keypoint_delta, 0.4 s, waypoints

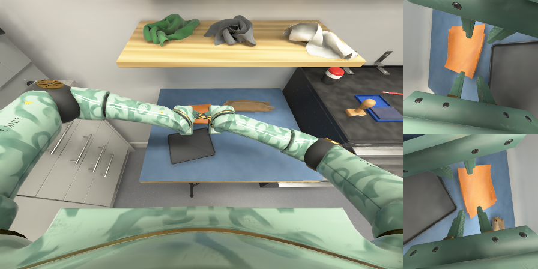R 37 505 392, -16 79 59, 0 -60 80, 29. L -53 506 391, 8 80 60, 0 60 -80, 29. Base. Head 0 58. Camera 1380, 0 85 53, 100 0 0

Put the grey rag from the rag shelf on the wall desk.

R501468459498495511498492508 L500468460500495509500491507 B500500500
